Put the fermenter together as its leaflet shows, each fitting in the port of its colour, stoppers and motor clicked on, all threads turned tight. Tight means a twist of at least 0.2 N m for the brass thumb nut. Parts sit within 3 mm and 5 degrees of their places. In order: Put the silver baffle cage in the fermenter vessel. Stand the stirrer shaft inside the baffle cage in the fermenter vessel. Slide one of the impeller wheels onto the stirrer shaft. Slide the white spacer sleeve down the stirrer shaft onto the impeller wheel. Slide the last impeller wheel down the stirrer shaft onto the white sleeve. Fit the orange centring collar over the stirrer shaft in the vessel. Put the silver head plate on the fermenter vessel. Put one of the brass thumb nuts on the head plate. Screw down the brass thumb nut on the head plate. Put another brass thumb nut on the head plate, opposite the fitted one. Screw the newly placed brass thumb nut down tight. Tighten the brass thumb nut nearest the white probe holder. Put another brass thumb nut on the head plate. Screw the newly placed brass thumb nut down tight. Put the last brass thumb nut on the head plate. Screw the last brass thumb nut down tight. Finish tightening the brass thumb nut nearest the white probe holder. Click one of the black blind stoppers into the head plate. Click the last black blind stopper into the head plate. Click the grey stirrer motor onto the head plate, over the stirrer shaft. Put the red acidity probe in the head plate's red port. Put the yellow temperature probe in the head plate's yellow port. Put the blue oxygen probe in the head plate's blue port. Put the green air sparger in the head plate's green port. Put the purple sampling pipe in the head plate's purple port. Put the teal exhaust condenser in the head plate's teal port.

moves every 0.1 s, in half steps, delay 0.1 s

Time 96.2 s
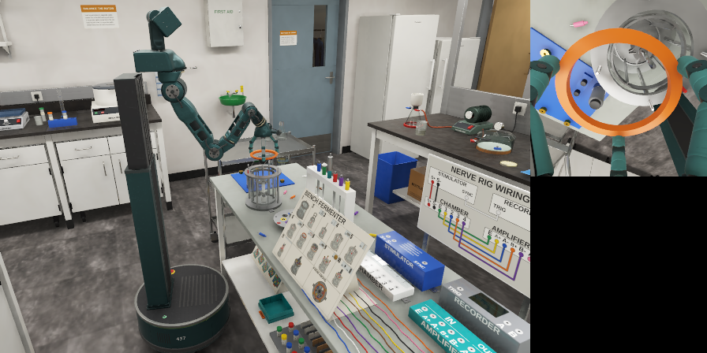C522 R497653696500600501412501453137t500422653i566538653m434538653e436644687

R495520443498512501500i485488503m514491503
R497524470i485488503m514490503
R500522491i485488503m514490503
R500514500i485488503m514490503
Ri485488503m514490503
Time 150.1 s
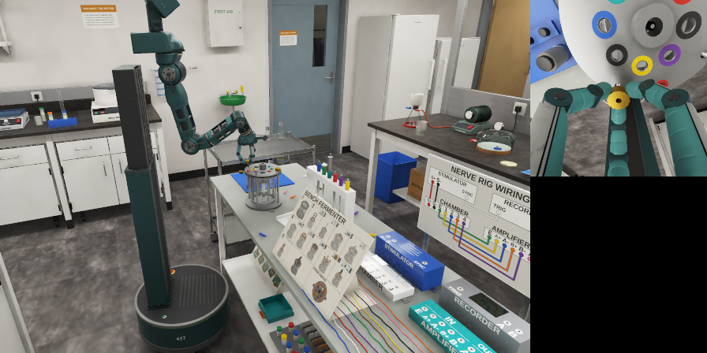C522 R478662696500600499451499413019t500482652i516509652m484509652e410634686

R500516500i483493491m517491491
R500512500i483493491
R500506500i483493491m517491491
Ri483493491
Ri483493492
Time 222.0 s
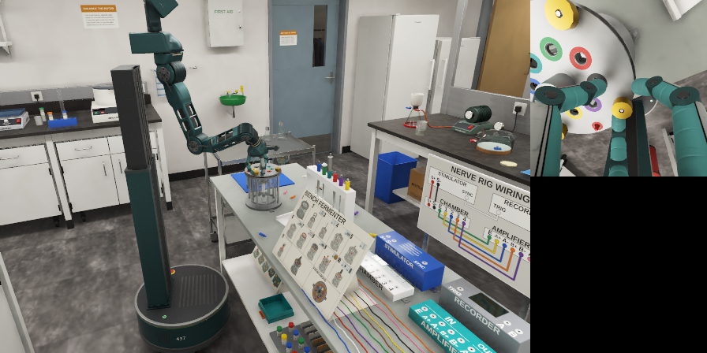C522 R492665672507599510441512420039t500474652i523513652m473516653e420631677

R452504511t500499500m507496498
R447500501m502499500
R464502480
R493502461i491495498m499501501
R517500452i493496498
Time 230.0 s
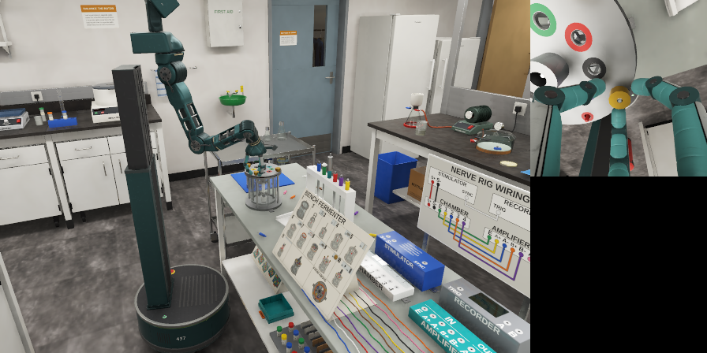C522 R489666670500600500454500411035t500474652i522513652m478513652e422631677

Rt500505500i496498500m504498500
hold
Rt500505500i496498500m504497500
Rt500505500i496498500m504497500
Rt500505500i496498500m504497500
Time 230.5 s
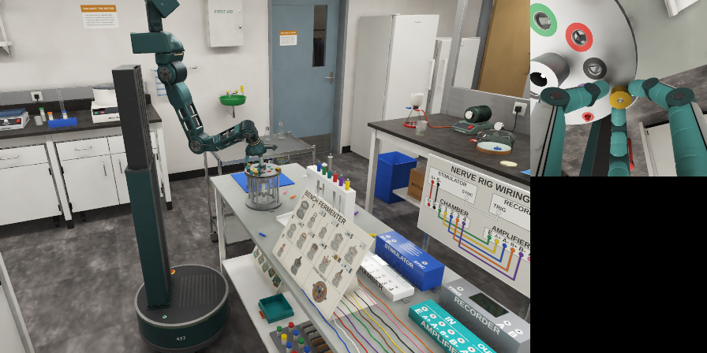C522 R489666670500600500454500411025t500480652i518511652m482510653e422631677

Rt500505500i496498500m502499500
Rt500505500i500500499m500500499
Rt500511495i485491492m516491492
Rt500521487i472484481m529483480
Rt500524485i469482478m532482477
Rt500522486
hold
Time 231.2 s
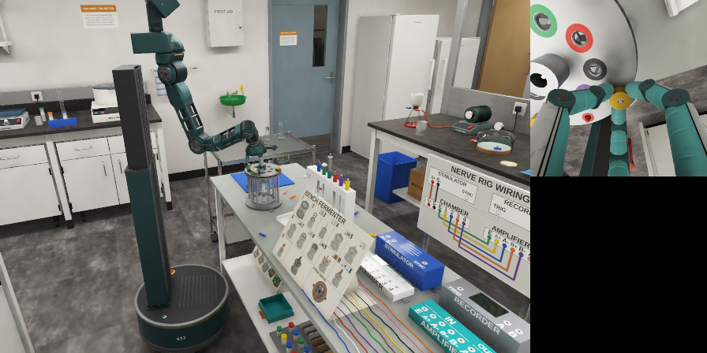C522 R489666670500600500453500411018t500485652i515509652m484509652e422631677

R500498500500506500500t500525484i468482475m535480473
R500498500500520500500t500528482i465480471m538478469
R500498500500532500500t500523486i469483477m534481475
R500498500500536500500i469483477m533481475
R498498501500536500500t500526483i466481473m537479470
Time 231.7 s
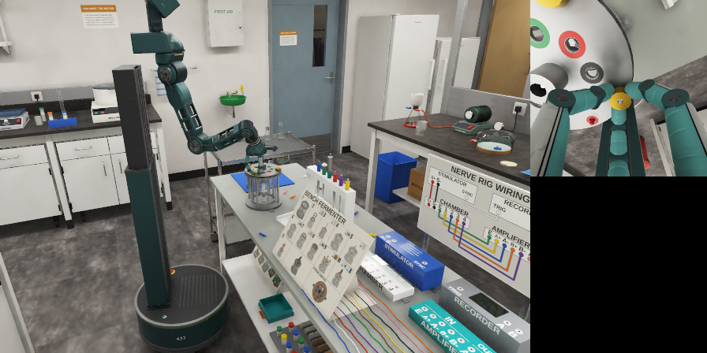C522 R489666670500600500437500422018t500485651i515509652m484510652e420631678

R498498501500536500500t500529481i463480469m540478466
R498498501499538498500t500530479i462479466m541477463
R498498501499538498500i462479466
R498498501500536500500i462479466
R496498502500536500500i462480467m540477465
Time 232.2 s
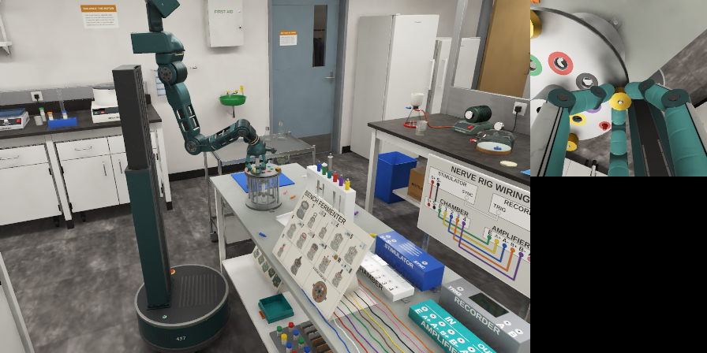C522 R489666670500600500415500447017t500486651i515509651m483510652e416633680

R497498504500534500500i462480467
R497498504500524500500i462480467
R497498504499516498500i462480467m541477464
R497498504499514498500t500529480i462480467m541477464
R497498504500514500500i462480467m541477464
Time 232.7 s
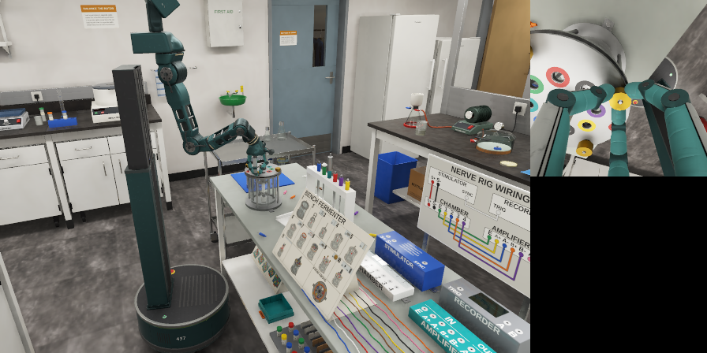C522 R489666670500600500407500464017t500486651i515508651m483510652e414633681

R497498504500514500500i462480467m541477464
R497498504500514500500i462480467m541477464
R497498504500514500500i462481467m541477464
R497498504500516500500i462481467m541477464
R498498505500516500500i462481467m541477464
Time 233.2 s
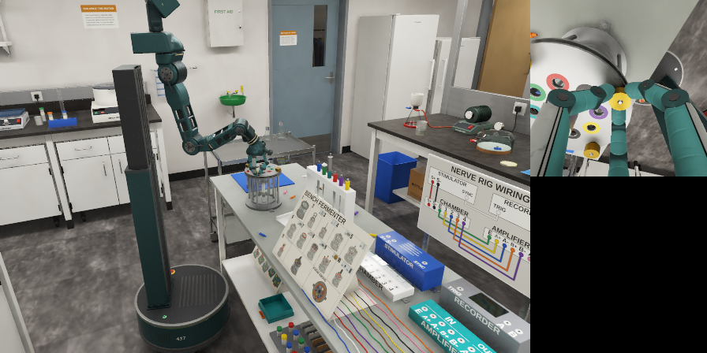C522 R489666670500600500403500475017t500486651i515508651m483510652e413633682

R498498505500514500500i461481467m541477464
R498498505500514500500i461481467m541477464
R498498505500514500500i461481467m541477464
R498498505502514499500t499529480i461481467m541477464
R498498505502516499500t499529480i461482467m541477464
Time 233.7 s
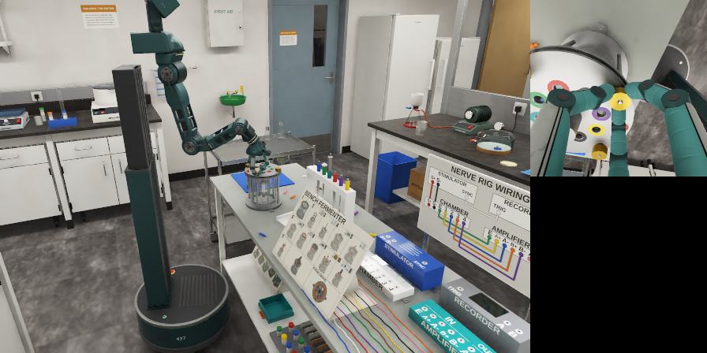C522 R489666670500600500401500485017t500486651i515508651m483510652e412634683

R498498505500516500500t499529480i461482467m541477464
R498498505500516500500t499529480i461482467m541477463
R498498505500514500500t499529480i461482467m541477463
R498498505500512500500t499528480i461482467m541477463
Rt499528480i461482467m542477463
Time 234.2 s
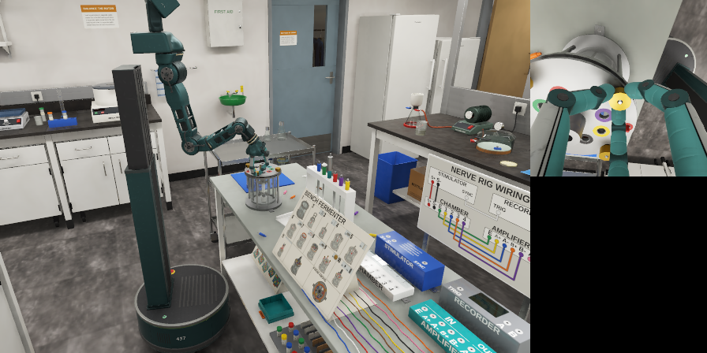C522 R489666670500600500400500495017t500486651i514508651m483510652e412634683

R499498507500506500500t499528480i461482467m542477463
Rt499528481i461482467m542477463
Rt499528481i461482467m542477463
Rt499528481i461483467m542477463
Rt499528481i461483467m542477463
Rt499528481i461483467m542477463
Rt499528481i461483467m542477463
Rt499528481i461483467m542477463
Rt499528481i461483467m542477463
R499500503500500500500t499528482i461483468m542477463
Rt499527482i461483468m542477463
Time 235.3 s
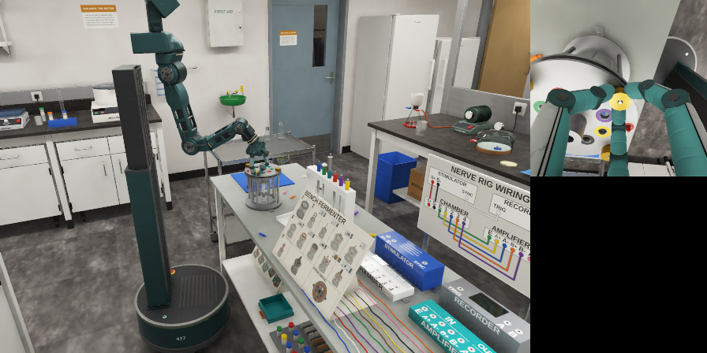C522 R489666669500600500400500496017t500486651i514508651m483510652e412634683

Rt499527482i461483468m542477463
Rt499527482i461483468m542477463
R501500502500500500500t499527482i461483468m542477463
Rt499527482i461484468m542477463
Rt499527482i461484468m542477463
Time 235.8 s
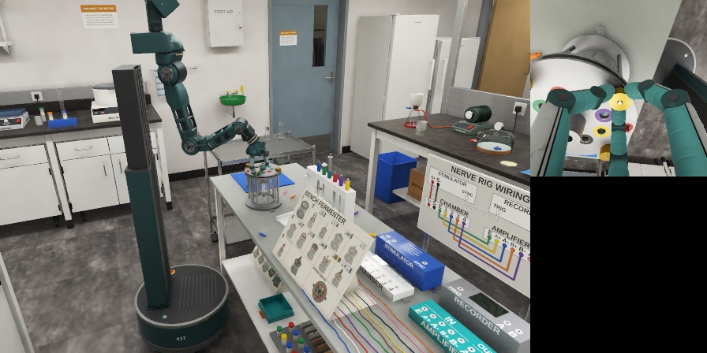C522 R489666669500600500400500494017t500486651i514508651m483510652e412634683

Rt499527482i461484468m542477462
R501500502500500500500t499527482i461484468m542477462
Rt499527482i461484468m542477462
Rt499527482i461484468m542477462
Rt499527482i461484468m542477462
Rt499523486i465485474m538480470
R499498503500506500500t500510495i484494492m518490491
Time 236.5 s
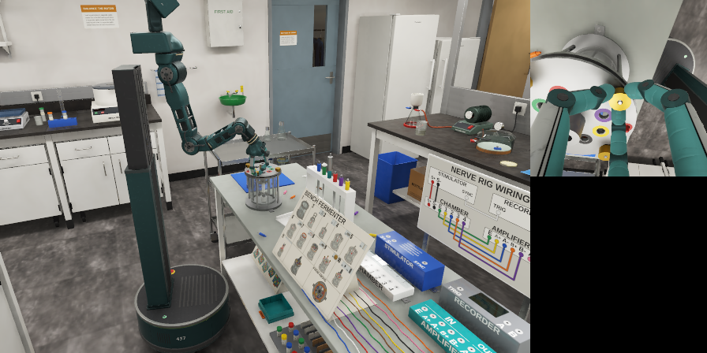C522 R489666669500600500400500493017t500486651i514508651m483510652e412634683

R498498505500510500500t500499500i500500501m500500501
R497498508500510500500t500499500i501500500m499500500
Rt500499499i501500499m499500499
Rt500499499i500500498m499501499
R497500504500500500500t500496500i501501499m497502500
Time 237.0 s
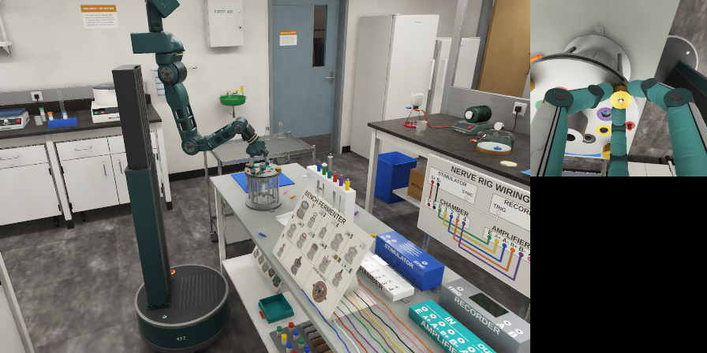C522 R489666670500600500400500498024t500483651i519511652m481511652e412634683

Rt500491501i504502499m496503500
Rt500491502i504502500m497502500
Rt500494501i504502500
Ri502501501
hold
R500500500500498500500
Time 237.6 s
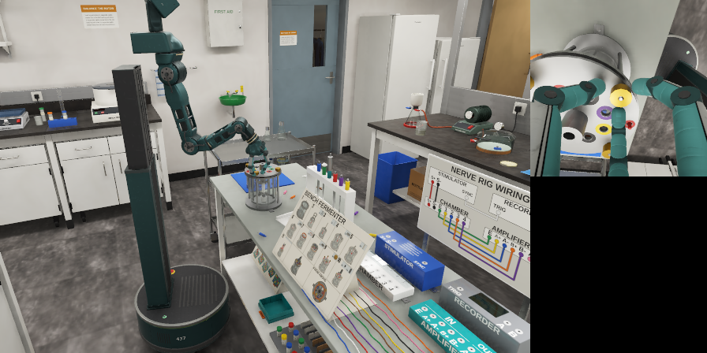C522 R489666670500600500400500498037t500474652i523514652m477513653e412634683

R500500500500476500500i499500500
R499500498500448500500
R499500498500432500500
R499500498500428500500
R502500499500428500500
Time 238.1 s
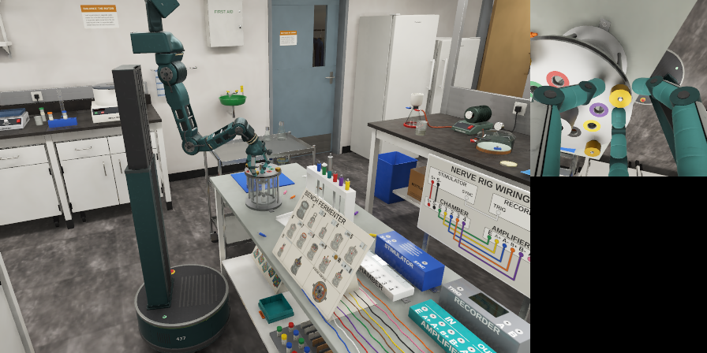C522 R488666670500600500408500461036t500474652i523513653m477513653e414633681

R500500500500428500500
R500498500501428502500
R500500500501430502500
R502500499502452499500
R502500499502480499500
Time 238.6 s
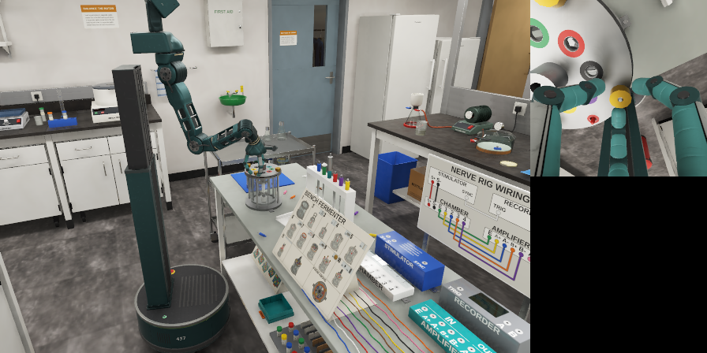C522 R489666670500600500450500413036t500474652i523513653m477513653e422631677

hold
hold
hold
hold
R500500500t500504500i496498500m504498500
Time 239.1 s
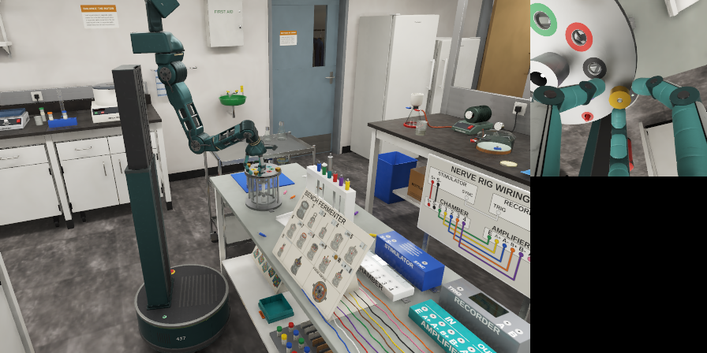C522 R489666670500600500454500411036t500474652i523513653m477513653e422630677

Ri495497500
Rt500504500m504497500
Rt500504500i495497500m505497500
Rt500504500i495497500
Rt500504500i495497500m505497500
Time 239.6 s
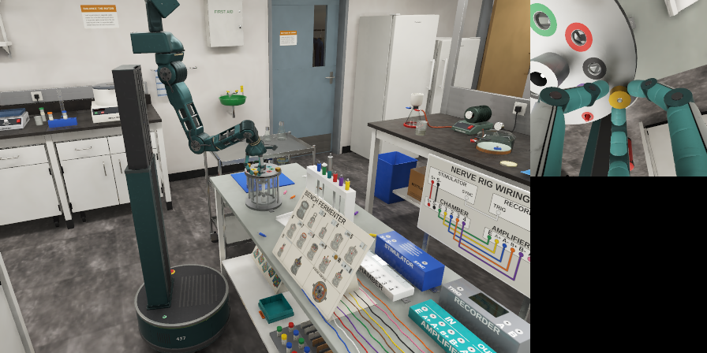C522 R489666670500600500454500411024t500480652i517510653m482510653e422630677

Rt500504500i499500499m500500499
Rt500504500i500500499m500500499
Rt500510496i484491492m515491492
R500500500t500522487i469482479m531482479
Rt500531478i458476463m542476464
Rt500531478m541477464
hold
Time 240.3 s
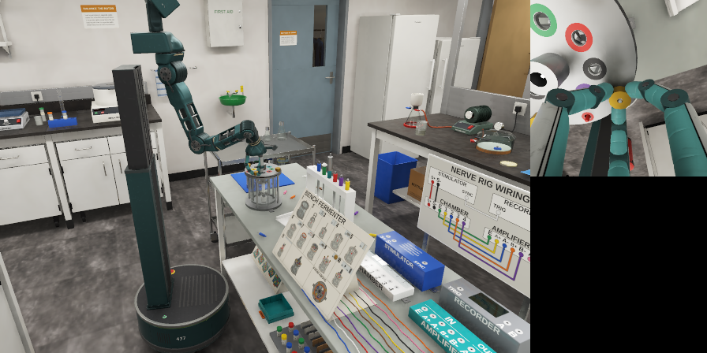C522 R489666670500600500453500411017t500485651i515509652m484509652e422631677

hold
R497498499500506500500m541477464
R497498499500520500500
R497498499500532500500
R498498501500536500500
R496498502500538500500
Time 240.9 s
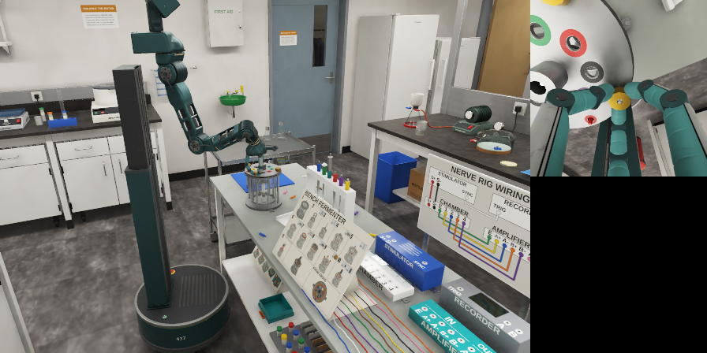C522 R489666670500600500440500420017t500485651i514508652m483510652e420631678

R496498502500540500500t500528481i461479465
R495498503500542500500i461479465
R495498504500542500500i462480466m543476463
R495498504502542499500i462480466
R495498504502542499500i462480465m543476462
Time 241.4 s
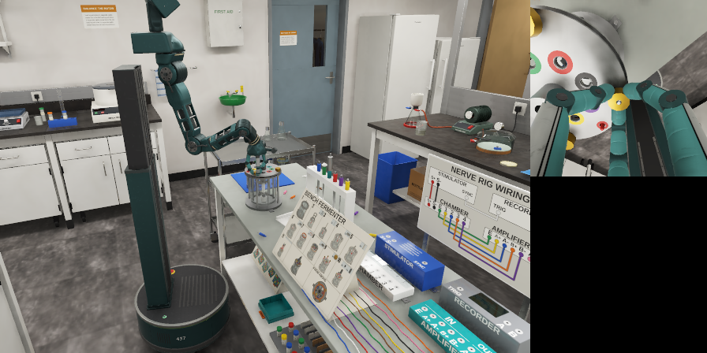C522 R489666670499600500417499444017t500486650i513508652m482510653e416633680

R495498504500536500500i461480466m543476462
R494498507499524498500i461481466m543476462
Ri461481466m544476462
Ri461481466m544476462
Rt499528481i461481466m544476461
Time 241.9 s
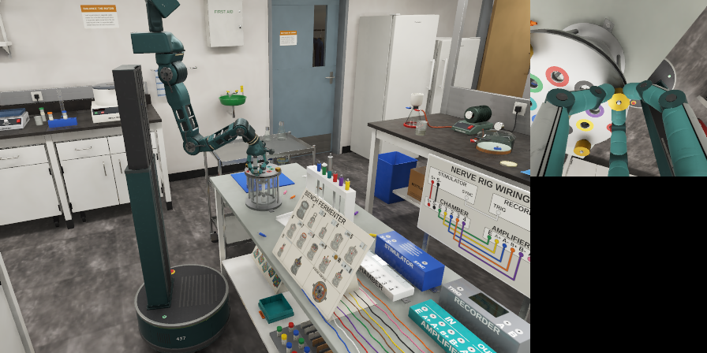C522 R489666669500600500408500460017t500486651i513507652m482511653e414633681

Rt499528481i461482466m544476461
Rt499528481i461482466m544476461
Rt499528481i461482466m544476461
Rt499528481i461482466m544476461
Rt499528481i461482466m544476461
Rt499528481i461483466m544476461
R497498504500500500500t499528481i461483466
Rt499527481i461483466
Rt499527482i461483467
Rt499527481i461483467
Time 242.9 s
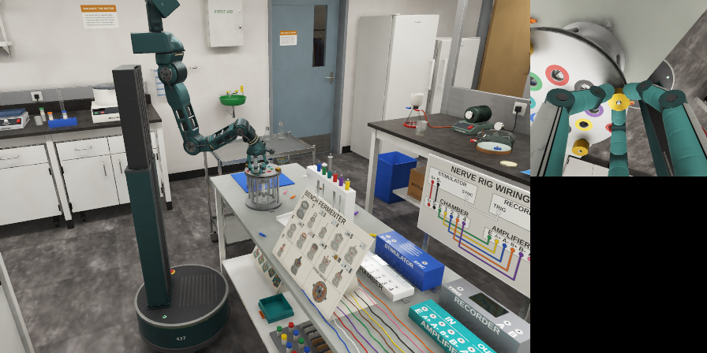C522 R489666669500600499409500458017t500486650i513507652m482511653e415633681

R498500501500500500500t499527482i461483467m544475460
Rt499527482i461484467m544475460
Rt499527482i461484467m544475460
Rt499527482i461484468m544475460
R500500500500500500500t499527482i461484468m544475460
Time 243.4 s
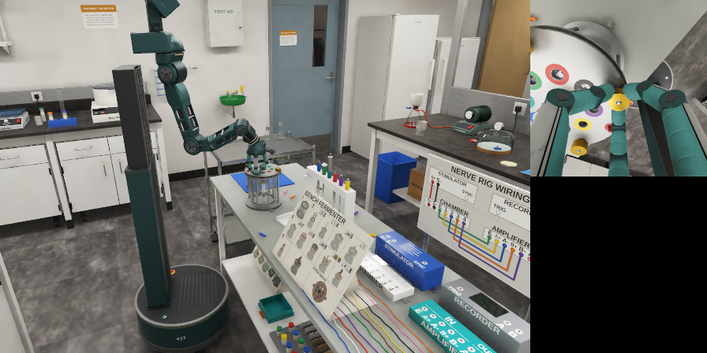C522 R489666669500600499410500456017t500486650i513507652m482511653e415633681

Rt499527482i461484468m544475460
Rt499527482i461484468
Rt499526482i461485468
Rt499524485i466483473m541477465
R497498504500508500500t499511494i482493490m522488488
R496498506502516499500t500499500i500500501m501500500
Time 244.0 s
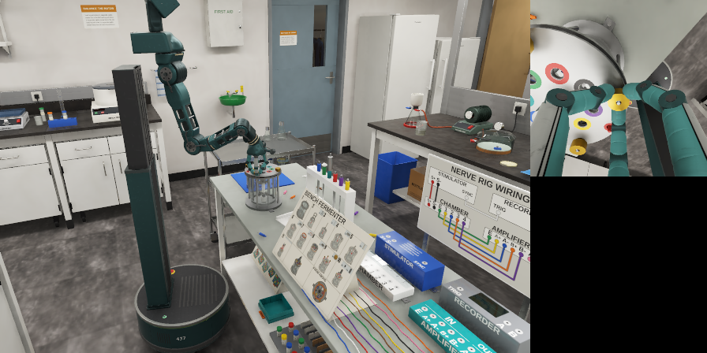C522 R489666669499600500411499455017t500485650i513507652m482511653e415633680

R494498507502514499500i501500500m499500500
Rt500499500i501500499m499500500
Rt500499499i500500498m499501499
R498500505500502500500t500497499i501500498m497502499
Rt500492500i506503499m496502499
